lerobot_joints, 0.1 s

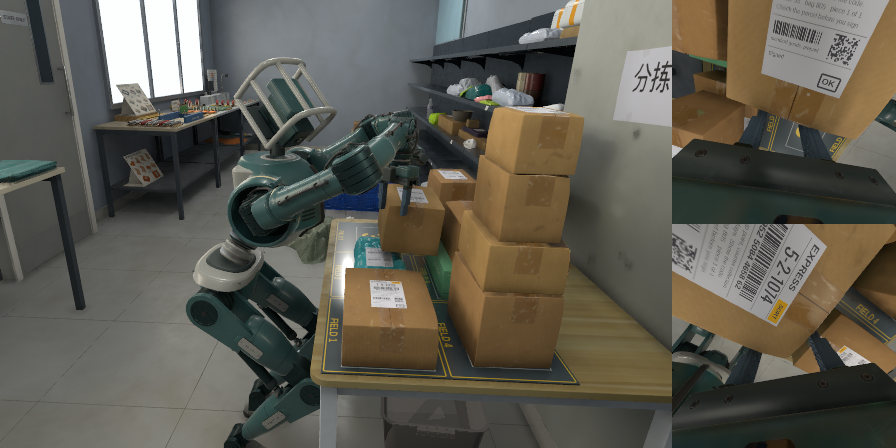R joints 122 27 -90 102 122 -100 25, 368 -74 953, -4 -4 -100, 79 -61 0, 65. L joints 122 36 -90 107 110 -101 -11, 410 133 956, 17 7 -98, -98 -13 -17, 44. Torso joints 188. Base. Camera 375 -1217 1307, -13 93 -34, 99 15 3
{"right_j1.pos": 121.8, "right_j2.pos": 26.9, "right_j3.pos": -90.5, "right_j4.pos": 102.3, "right_j5.pos": 122.3, "right_j6.pos": -99.9, "right_j7.pos": 25.2, "right_grip.pos": 59, "left_j1.pos": 121.6, "left_j2.pos": 36.1, "left_j3.pos": -90.2, "left_j4.pos": 106.8, "left_j5.pos": 109.7, "left_j6.pos": -100.6, "left_j7.pos": -10.8, "left_grip.pos": 40, "t1.pos": 187.7, "forward.pos": 0.0, "left.pos": 0.0, "turn_left.pos": 0.0}

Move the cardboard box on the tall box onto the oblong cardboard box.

{"right_j1.pos": 121.9, "right_j2.pos": 26.5, "right_j3.pos": -90.3, "right_j4.pos": 102.9, "right_j5.pos": 121.9, "right_j6.pos": -99.0, "right_j7.pos": 25.0, "right_grip.pos": 54, "left_j1.pos": 121.5, "left_j2.pos": 35.7, "left_j3.pos": -90.0, "left_j4.pos": 106.9, "left_j5.pos": 109.8, "left_j6.pos": -99.9, "left_j7.pos": -9.3, "left_grip.pos": 40, "t1.pos": 207.0, "forward.pos": 0.0, "left.pos": 0.0, "turn_left.pos": 0.0}
